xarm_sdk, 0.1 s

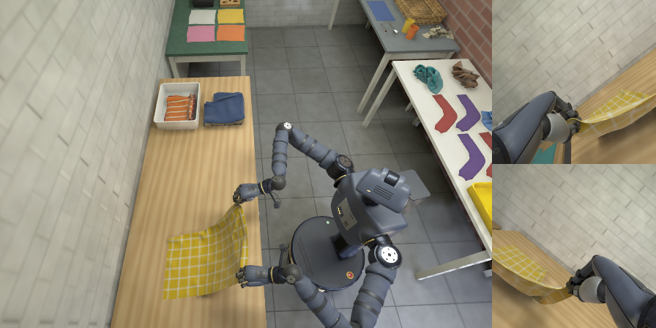R 605 -171 255, 52 -3 -86, 85 -4 52, 0, tips 14 46 124, 22 52 126, 3 52 127, -13 47 122, -28 49 109. L 656 145 255, 49 -13 -86, -83 23 -51, 0, tips 15 -44 123, 22 -54 126, 4 -55 125, -13 -49 122, -28 -51 109. Base. Camera 679 336 1423, -12 -52 -85, -97 23 -1
right.set_servo_cartesian([604.5, -171.3, 254.8, 148.8, 0.0, 87.0])
right.set_gripper_position(0)
right.move_thumb(13.8, 45.6, 124.4)
right.move_index(22.2, 52.4, 126.3)
right.move_middle(3.5, 52.1, 126.7)
right.move_ring(-12.7, 47.4, 121.8)
right.move_little(-27.6, 48.7, 109.2)
left.set_servo_cartesian([656.0, 144.5, 255.1, -149.4, 0.3, -105.0])
left.set_gripper_position(0)
left.move_thumb(15.0, -43.8, 123.1)
left.move_index(21.9, -54.2, 126.1)
left.move_middle(3.7, -54.7, 125.0)
left.move_ring(-12.8, -49.3, 121.8)
left.move_little(-27.7, -51.0, 108.7)
base.move(0.0, 0.0, 0.0)

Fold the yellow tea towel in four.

right.set_servo_cartesian([602.7, -170.1, 291.9, 149.4, -0.3, 87.0])
right.move_thumb(16.2, 59.7, 119.3)
right.move_index(20.1, 40.5, 122.0)
right.move_middle(4.4, 45.8, 123.5)
right.move_ring(-12.7, 48.2, 121.8)
right.move_little(-27.5, 49.3, 109.3)
left.set_servo_cartesian([652.6, 145.3, 292.1, -149.3, 0.3, -105.0])
left.move_thumb(16.7, -55.1, 118.5)
left.move_index(20.1, -45.8, 122.9)
left.move_middle(4.1, -52.8, 123.9)
left.move_ring(-12.8, -48.3, 121.8)
base.move(-0.1, 0.0, 0.0)
